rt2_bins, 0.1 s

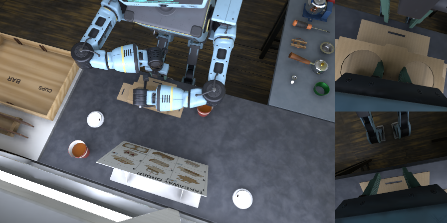R 292 -8 19, -9 0 -100, -2 100 0, 60. L 410 -8 17, -45 0 -89, 1 100 0, 31. Base. Camera 877 267 1198, -32 -14 -94, -30 95 -4

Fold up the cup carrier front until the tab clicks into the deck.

0 129 128 126 128 128 128 115 128 128 128 128 128 128 197 128 128 128
